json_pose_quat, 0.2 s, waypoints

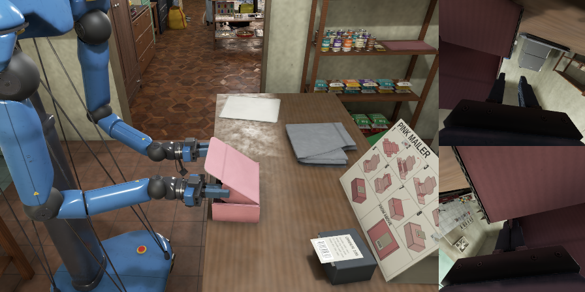R 532 -101 919, 100 -8 4, 8 99 8, 6. L 482 130 917, 100 8 4, -8 99 -11, 30. Base. Camera 583 -805 1571, -8 82 -56, 100 8 -2
{"right": {"position": [0.532, -0.101, 0.919], "rotation": [0.721, 0.056, 0.690, 0.000], "gripper": 0.006}, "left": {"position": [0.482, 0.130, 0.917], "rotation": [0.720, -0.065, 0.691, -0.009], "gripper": 0.030}, "base": [0.000, 0.000, 0.000]}

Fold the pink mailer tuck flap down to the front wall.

{"right": {"position": [0.535, -0.102, 0.921], "rotation": [0.707, 0.056, 0.705, -0.001], "gripper": 0.000}, "left": {"position": [0.485, 0.153, 0.924], "rotation": [0.693, -0.170, 0.701, 0.002]}}
